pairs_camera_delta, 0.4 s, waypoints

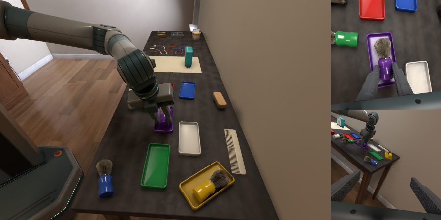R -454 192 156, 88 0 47, 44 39 -81, 128. L -5 36 594, 25 53 81, 97 -16 -20, 32. Camera 439, -1 -76 -65

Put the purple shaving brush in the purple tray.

R: position x=+0 y=+0 z=+0 rotation rx=+0.0 ry=+0.0 rz=+0.0 | L: position x=+0 y=+1 z=+0 rotation rx=+0.1 ry=+0.0 rz=+0.0 grip=+15
